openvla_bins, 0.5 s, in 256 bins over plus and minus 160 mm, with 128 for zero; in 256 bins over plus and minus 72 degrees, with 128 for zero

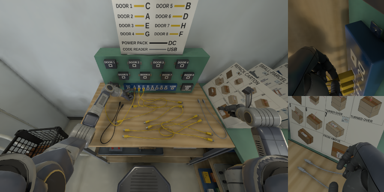R 471 69 576, -27 7 96, 96 -6 27, 14, tips 17 26 106, 17 68 107, 7 44 74, -10 41 66, -22 39 59. L -68 -40 803, 89 -34 31, 0 -68 -73, 0, tips 16 -38 105, 19 -52 107, 7 -45 63, -10 -43 56, -22 -41 51. Base. Head 0 48. Camera 646, 0 -67 -74

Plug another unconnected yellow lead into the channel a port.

128 128 128 128 128 128 39 128 128 128 128 128 128 128 128 128 128 128 128 128 128 128 128 132 125 128 128 128 0 127 129 128 128 128 128 128 128 128 128 128 128 128 128 128 128 128 128 128 128
